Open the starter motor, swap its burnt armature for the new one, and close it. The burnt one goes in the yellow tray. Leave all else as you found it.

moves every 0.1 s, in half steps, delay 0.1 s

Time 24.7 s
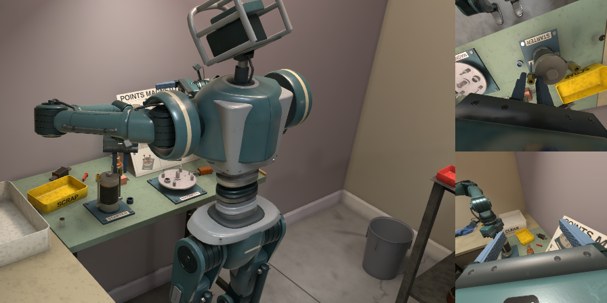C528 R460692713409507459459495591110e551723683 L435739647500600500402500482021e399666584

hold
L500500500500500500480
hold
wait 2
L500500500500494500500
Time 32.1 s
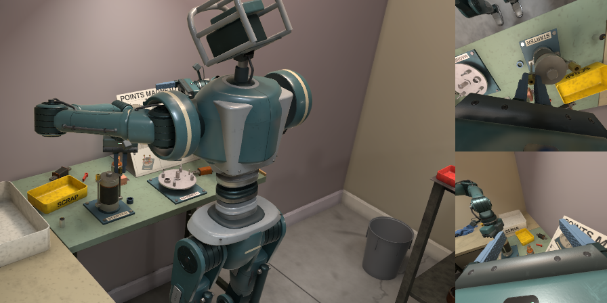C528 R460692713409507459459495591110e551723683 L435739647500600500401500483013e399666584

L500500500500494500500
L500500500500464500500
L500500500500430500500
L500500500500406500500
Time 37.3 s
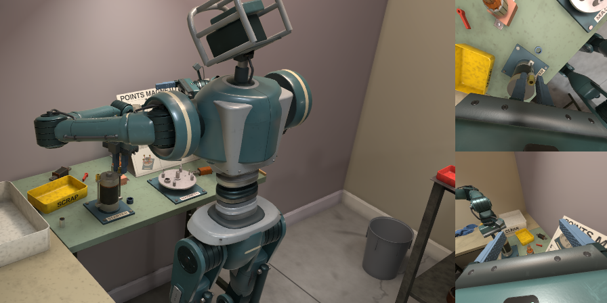C528 R460692713409507459459494591110e551723683 L435739647500600500584500445021e400673582

L500500500500612500500
L500500500500612500500
L500500500500612500500
L500500500500612500500
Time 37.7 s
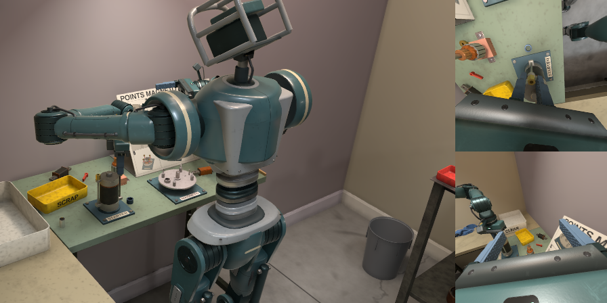C528 R460692713409507459459495591110e551723683 L435739647500600500516500401021e400671583

L501500498500612500500e498484504
L500500500500612500500
L500500500500612500500
L500500500500610500500
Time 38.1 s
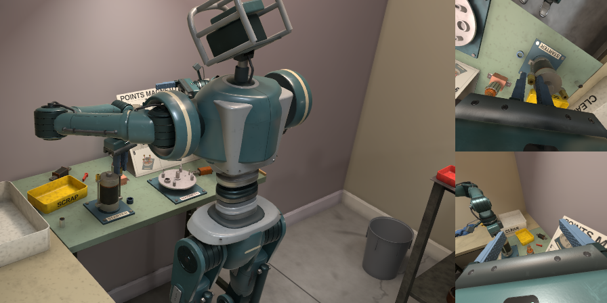C528 R460692713409507459459495591110e551723683 L435739647500600500437500422021e400668583

L500498500500602500500
L500498500500586500500
L500500500500550500500
L500500500500518500500
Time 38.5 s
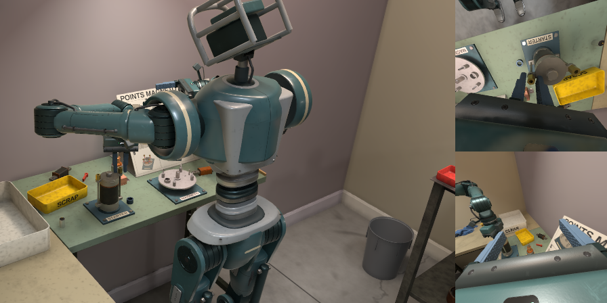C528 R460692713409507459459495591110e551723683 L435738647500600500402500480021e400666584

hold
hold
L500500500500498500480
hold
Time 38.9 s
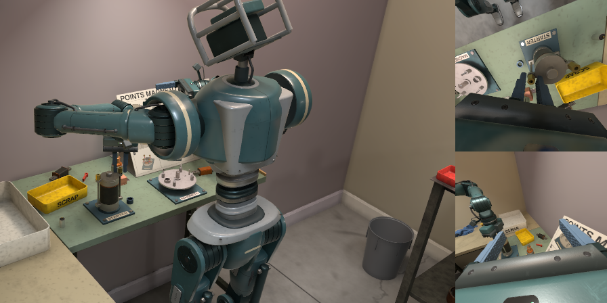C528 R460692713409507459459495591110e551723683 L435738647500600500402500483019e399666584

hold
hold
L500500500500494500500
L500500500500466500500
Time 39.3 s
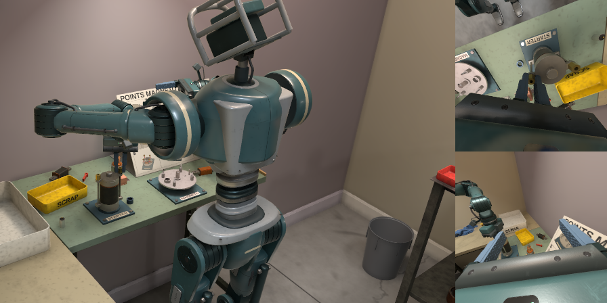C528 R460692713409507459459495591110e551723683 L435738647500600500402500482013e399666584

L500500500500432500500e501500503
L500500500500408500500
L500502500500394500500
L500502500500388500500
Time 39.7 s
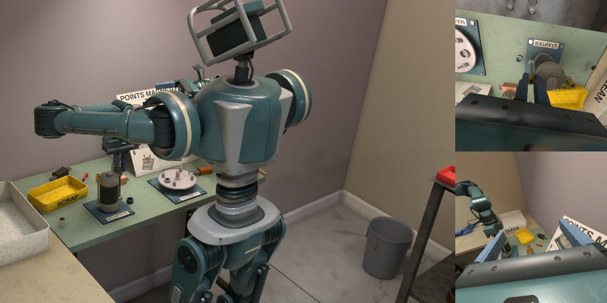C528 R460692713409507459459495591110e551723683 L435738647500600500425500434013e400666584

L500502500500388500500
L500502500500388500500
L500502500500388500500e501508498
L500502500500388500500
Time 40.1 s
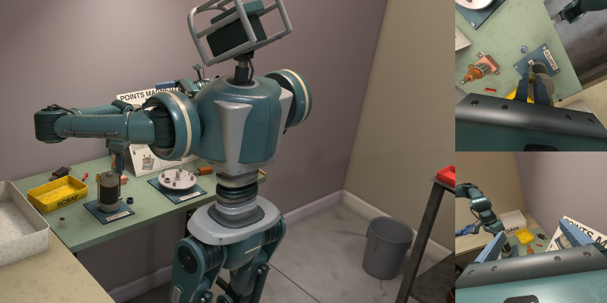C528 R460692713409507459459495591110e551723683 L435738647500600500499500400013e400670583

L500502500500388500500
L500502500500390500500
L500502500500388500500
L500502500500388500500
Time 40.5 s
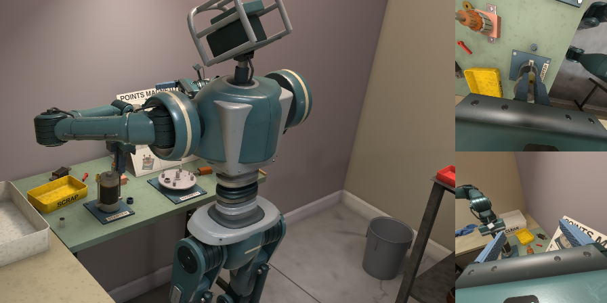C528 R460692713409507459459495591110e551723683 L435738647500600500573500432013e400672582

L500502500500388500500e501506498
L500502500500388500500
L499502502500388500500
L499502502500386500500
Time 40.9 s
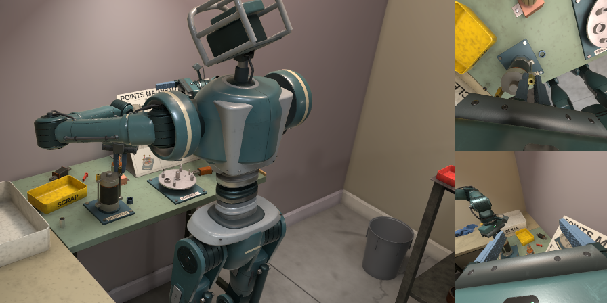C528 R460692713409507459459495591110e551723683 L435738647500600500600500509013e400674582

L499502502502386501500
L499502502502388501500
L499502502500390500500
L499502502500386500500e503510499
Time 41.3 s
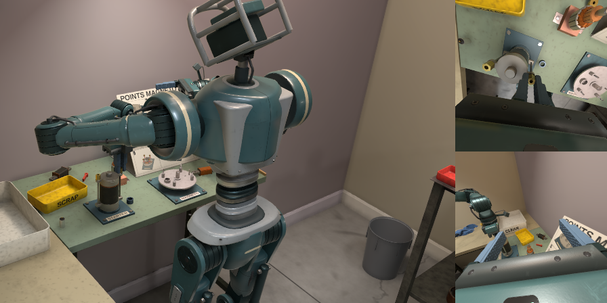C528 R460692713409507459459495591110e551723683 L435738647500600500560500580013e401677581

L499502502500388500500
L500502500500388500500
L500502500500390500500
L500502500500398500500
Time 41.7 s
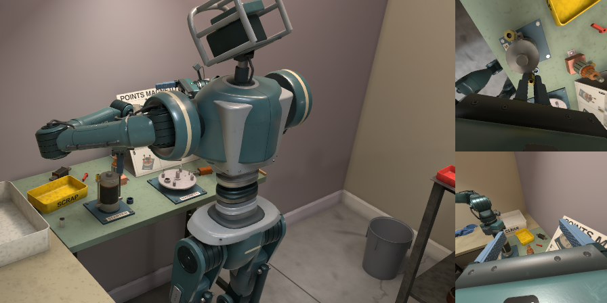C528 R460692713409507459459495591110e551723683 L435738647500600500481500598013e402680580

L500502500500414500500
L500502500500450500500
L500502500500482500500
hold
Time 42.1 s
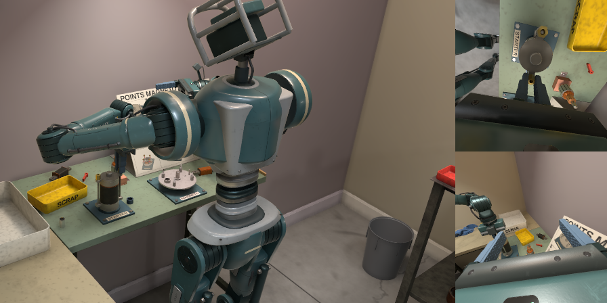C528 R460692713409507459459495591110e551723683 L435738647500600500435500576013e403683580

hold
L500498500
L500496500
L500494500
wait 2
L500494500500500500510
L500494500500500500508
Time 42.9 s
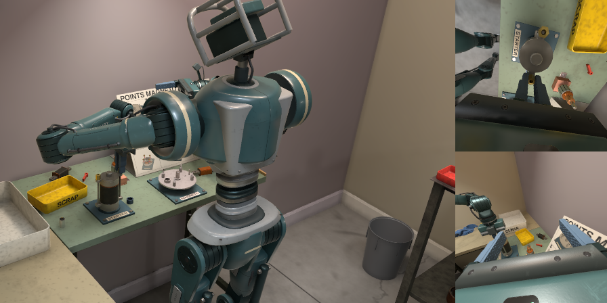C528 R460692713409507459459495591110e551723683 L435738647500600500435500576013e403683580

hold
hold
L500502500500520500500
L500502500500554500500
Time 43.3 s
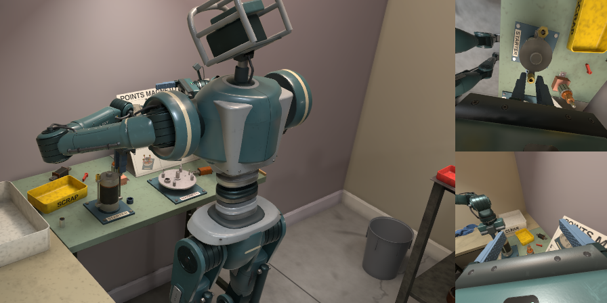C528 R460692713409507459459495591110e551723683 L435737647500600500436500577021e403683580

L500502500500582500500e495484502
L500502500500600500500
L500500500500608500500
L500500500500612500500
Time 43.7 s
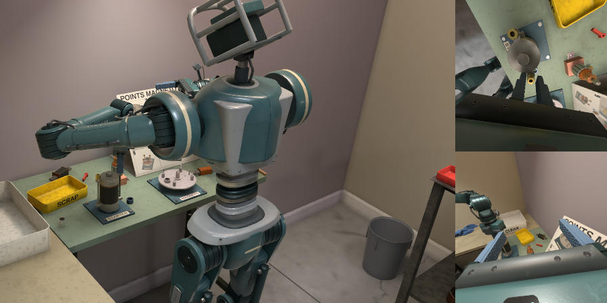C528 R460692713409507459459495591110e551723683 L435738647500600500495500600021e402680580

L500500500500612500500
L500502500500612500500
L500500500500612500500e495480502
L500500500500612500500
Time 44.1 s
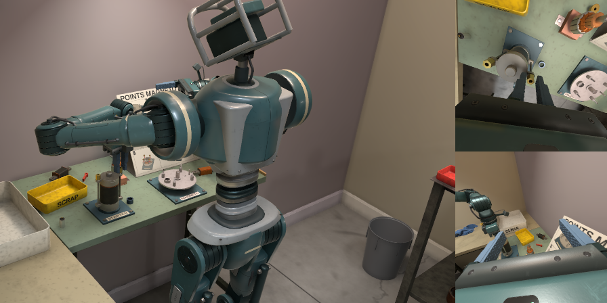C528 R460692713409507459459495591110e551723683 L435738647500600500571500571021e401678581

L500500500502612501500
L500502500500612500500
L498500499500612500500
L500500500500610500500
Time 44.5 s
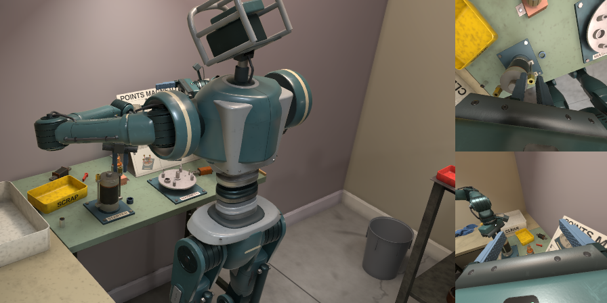C528 R460692713409507459459495591110e551723683 L435738647500600500600500495021e401674582

L500500500500612500500
L500500500500612500500e497484503
L500502500500612500500
L500500500500612500500
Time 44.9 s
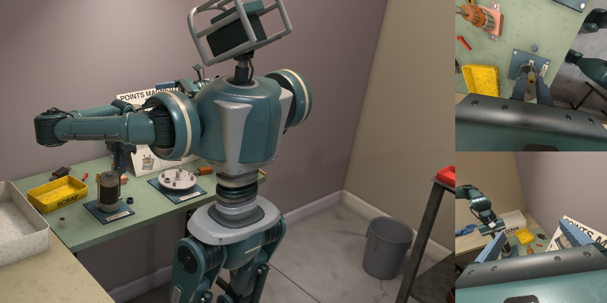C528 R460692713409507459459495591110e551723683 L435738647500600500563500423021e400672582

L500500500500612500500
L500500500500612500500
L500502500500612500500e498486504
L500502500500614500500
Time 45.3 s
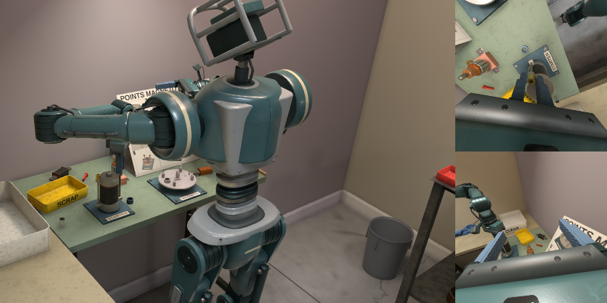C528 R460692713409507459459495591110e551723683 L435738647500600500485500401021e400670583

L500500500500612500500
L500500500500610500500
L500500500500606500500
L500500500500596500500
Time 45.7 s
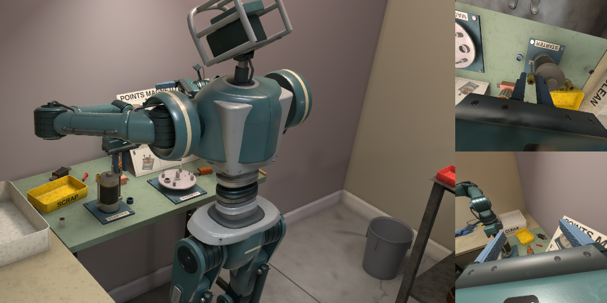C528 R460692713409507459459495591110e551723683 L435738647500600500417500444021e400667583

L500500500500570500500
L500500500500532500500
L500500500499508502500
hold
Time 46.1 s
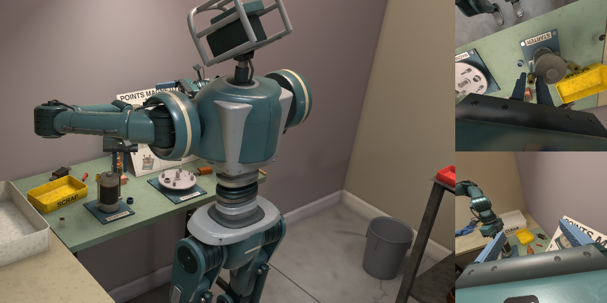C528 R460692713409507459459495591110e551723683 L435738647500600500402500482021e399666583

hold
L500500500500498500480
Le499492502
hold
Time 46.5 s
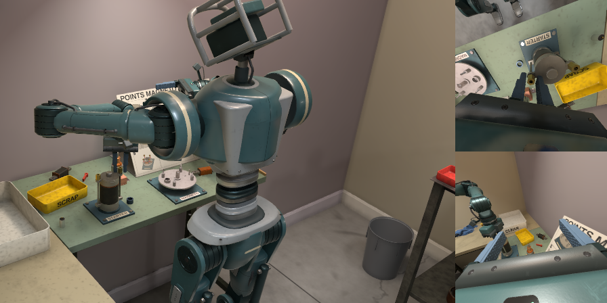C528 R460692713409507459459495591110e551723683 L435738647500600500402500482021e400666584

hold
hold
hold
L500500500500482500500
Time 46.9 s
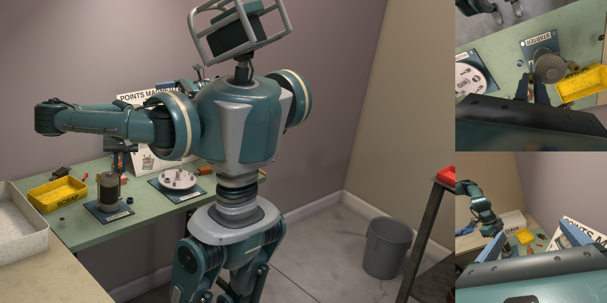C528 R460692713409507459459495591110e551723683 L435738647500600500402500482013e399665584

L500500500500448500500
L500500500501418498500
L500500500501400498500
L500500500500392500500
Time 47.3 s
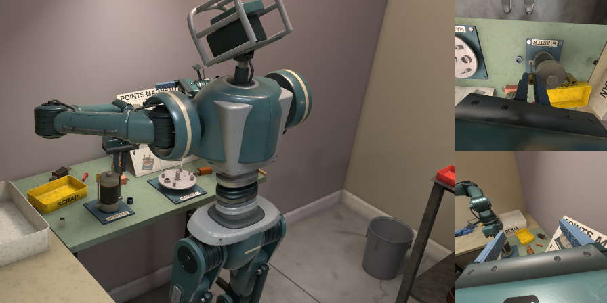C528 R460692713409507459459495591110e551723683 L435738647500600500419500441013e400667584

L500500500500388500500
L500502500501386498500
L500502500501388498500e500504496
L500502500500390500500
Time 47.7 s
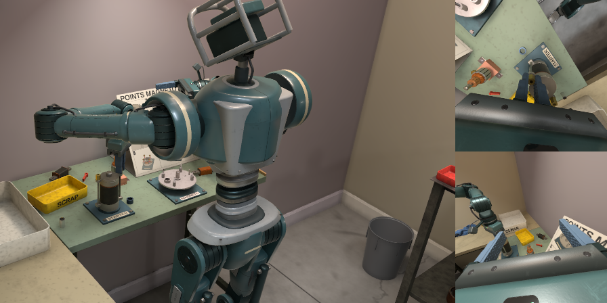C528 R460692713409507459459495591110e551723683 L435738647500600500489500401013e400669583

L500502500500388500500
L500502500502388501500
L500502500502388501500
L500502500500388500500
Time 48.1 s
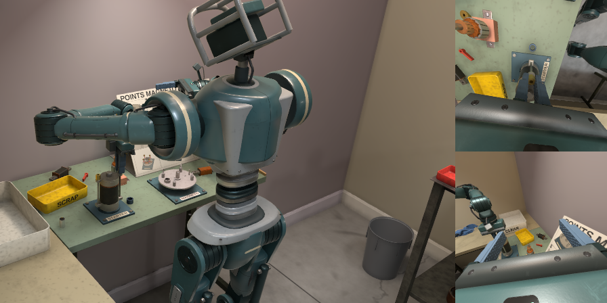C528 R460692713409507459459495591110e551723683 L435738647500600500566500425013e400671582

L500502500500388500500
L500502500502388501500
L499502502502388501500e503510499
L499502502500388500500
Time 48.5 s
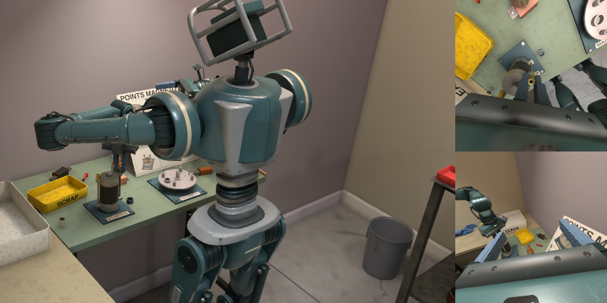C528 R460692713409507459459495591110e551723683 L435738647500600500600500498013e401674581

L499502502500386500500
L499502502500388500500
L499502502500388500500
L499502502500388500500
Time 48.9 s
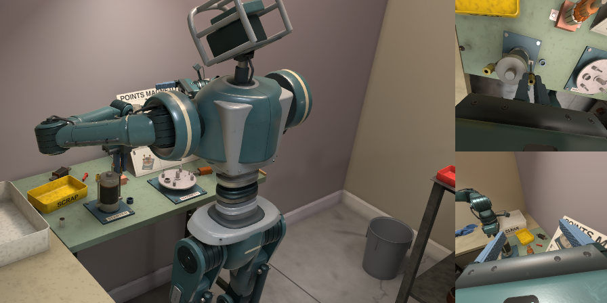C528 R460692713409507459459495591110e551723683 L435738647500600500568500574013e401677581

L499502502500388500500e503510499
L500502500500388500500
L500502500500390500500
L500502500500394500500
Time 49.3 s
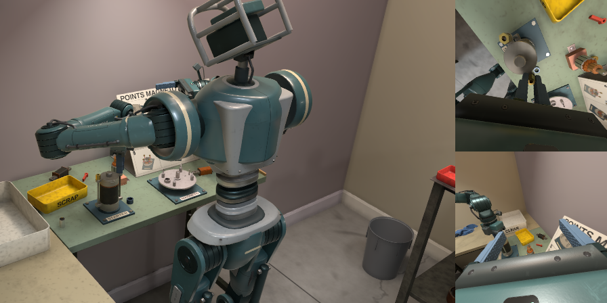C528 R460692713409507459459495591110e551723683 L435738647500600500491500600013e402680580

L500502500500406500500
L500502500500430500500
L500502500500466500500
hold
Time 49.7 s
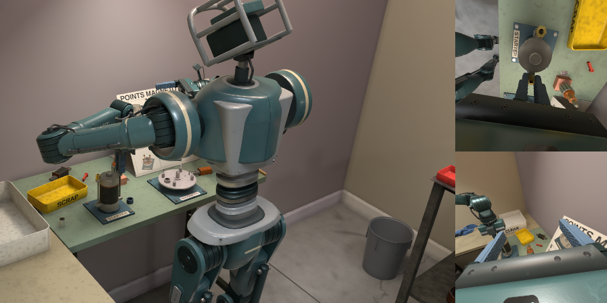C528 R460692713409507459459495591110e551723683 L435738647500600500436500577013e403683580

hold
L500498500
L500494500
hold
hold
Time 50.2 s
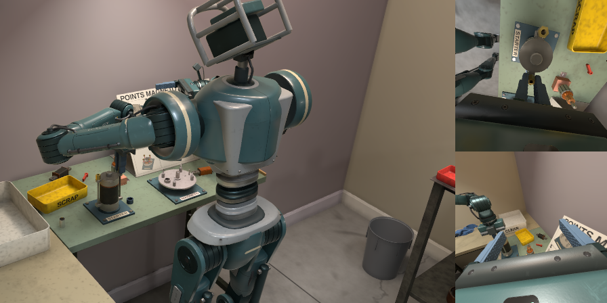C528 R460692713409507459459495591110e551723683 L435738647500600500435500576013e403683580

L500494500500500500510
L500494500500500500508
hold
hold
L500502500500506500500
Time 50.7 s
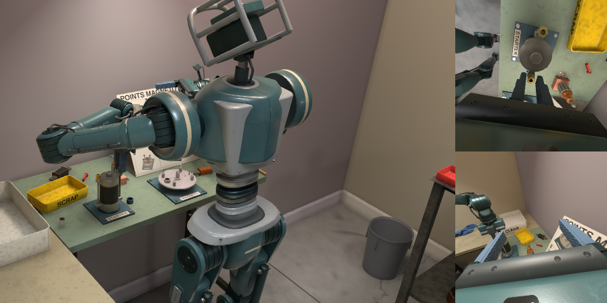C528 R460692713409507459459494591110e551723683 L435737647500600500435500576021e403683580

L500502500500536500500
L500500500500570500500e495484502
L500500500500592500500
L500500500500604500500
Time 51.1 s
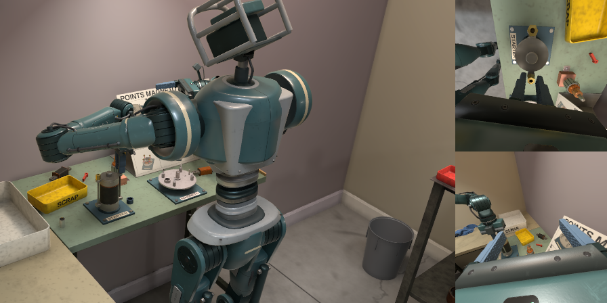C528 R460692713409507459459495591110e551723683 L435737647500600500458500591021e402681580

L500502500500612500500
L500500500500612500500
L500500500500612500500
L500500500500612500500e496480505
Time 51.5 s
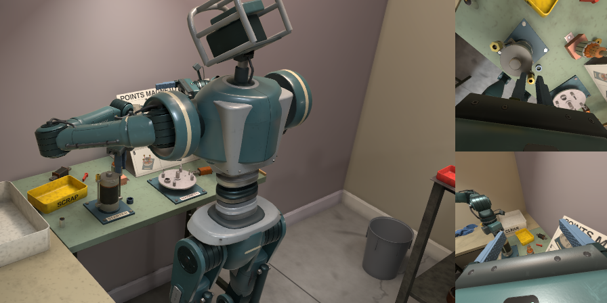C528 R460692713409507459459495591110e551723683 L435738647500600500536500593021e402679580

L500500500500612500500
L500500500502612501500
L500502500500612500500
L498500499500610500500
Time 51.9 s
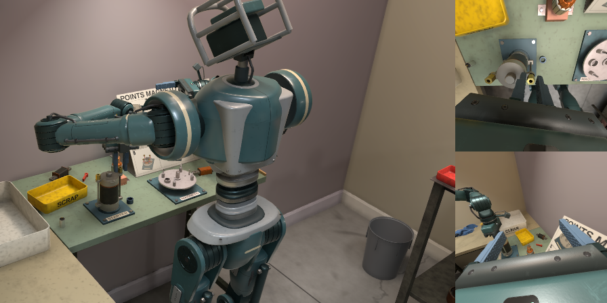C528 R460692713409507459459495591110e551723683 L435738647500600500594500535021e401675581

L500500500500612500500
L500500500500614500500
L500500500500612500500e497484505
L500500500500612500500
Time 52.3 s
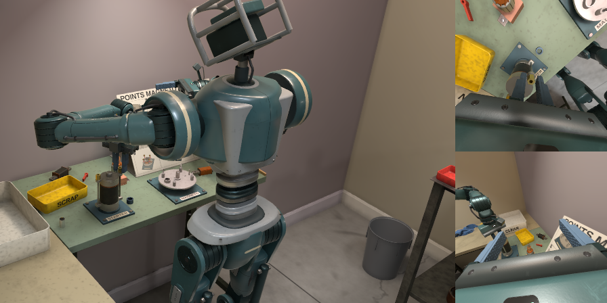C528 R460692713409507459459495591110e551723683 L435738647500600500589500455021e400673582

L500500500500612500500
L500502500500612500500
L500500500500612500500
L500500500500614500500e498486504
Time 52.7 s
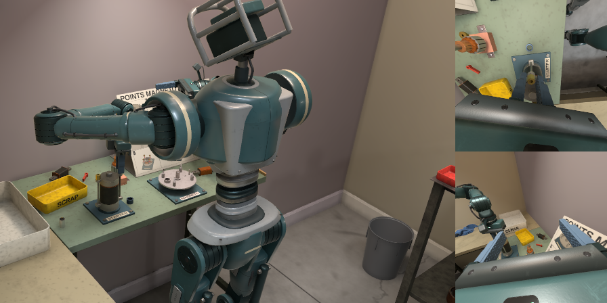C528 R460692713409507459459495591110e551723683 L435738647500600500527500404021e400671582

L500500500500610500500
L500500500500612500500
L500500500500612500500
L500502500500612500500
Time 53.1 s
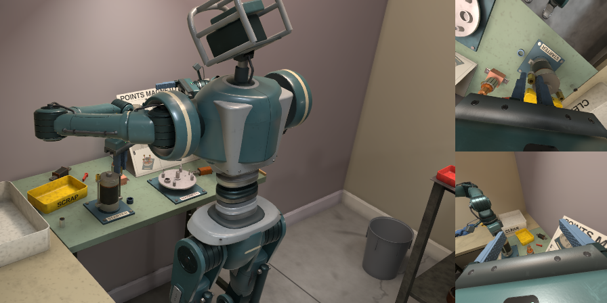C528 R460692713409507459459495591110e551723683 L435738647500600500446500416021e400668583

L500500500500602500500e498484504
L500500500500584500500
L500500500500550500500
hold
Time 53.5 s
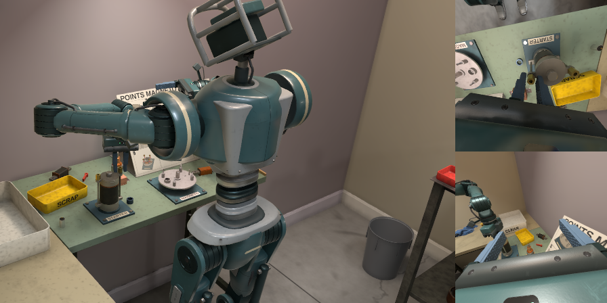C528 R460692713409507459459495591110e551723683 L435738647500600500403500475021e399666584

L500500500500502500500
hold
L500500500500500500480
hold
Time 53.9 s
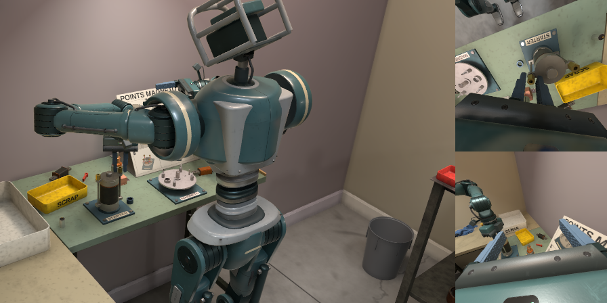C528 R460692713409507459459495591110e551723683 L435738647500600500402500483021e399665584

hold
hold
L500500500500494500500
L500500500500470500500
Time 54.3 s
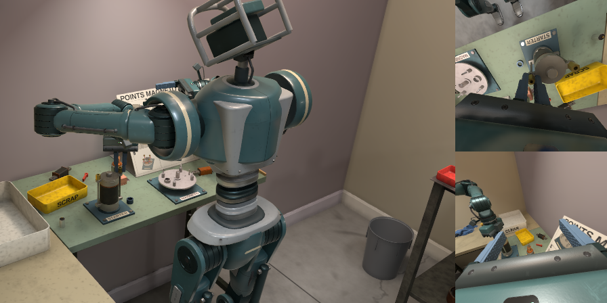C528 R460692713409507459459495591110e551723683 L435738647500600500402500483013e399665584

L500500500500442500500
L500500500500414500500
L500500500500396500500
L500500500500390500500
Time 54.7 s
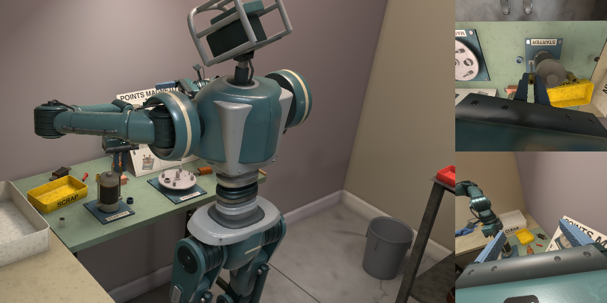C528 R460692713409507459459495591110e551723683 L435738647500600500416500445013e399667583

L500500500500388500500
L500500500500388500500e501506498
L500500500500390500500
L500500500500388500500
